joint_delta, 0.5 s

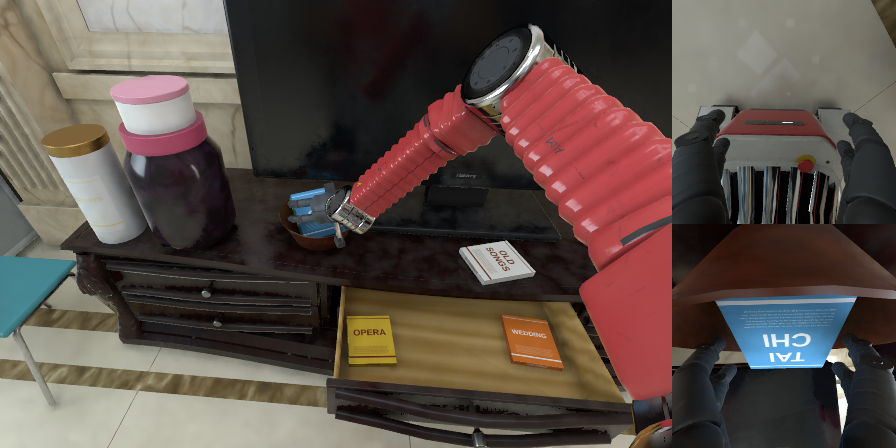R joints -51 137 25 87 6 -39 47, 781 -465 251, 81 -26 -52, 31 95 0, 126, tips 18 -73 146, 18 74 147, -18 67 147, -18 -67 147. L joints 12 -6 -42 108 -13 -102 128, 325 -21 44, 0 0 -100, 0 -100 0, 126, tips 18 74 147, 18 -74 147, -18 -74 147, -18 74 147. Torso joints 100. Head -40 39. Camera 226 -55 750, 59 -50 -63, -64 -76 0

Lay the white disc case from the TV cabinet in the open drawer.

R631466443639540457455500t500505501i500500500m500500500r500500501 L498499502496500504499500 T502
